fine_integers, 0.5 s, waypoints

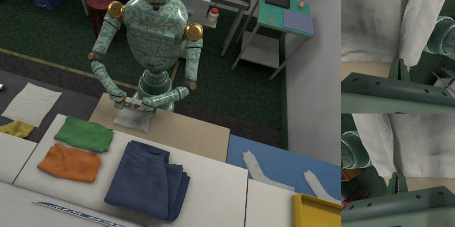R 461 -93 33, -25 0 -97, 97 1 -25, 4. L 459 102 32, -26 0 -97, -97 0 26, 4. Base. Camera 1035 282 1198, -46 -3 -89, -27 96 10
46135,-9323,3252,-20742,-20935,2596,427,45861,10177,3215,20836,-20818,-2745,352,0,0,0

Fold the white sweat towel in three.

48480,-9380,3615,-20884,-21079,2334,3110,48072,10136,3516,20894,-20993,-2430,3063,-12,-4,-2
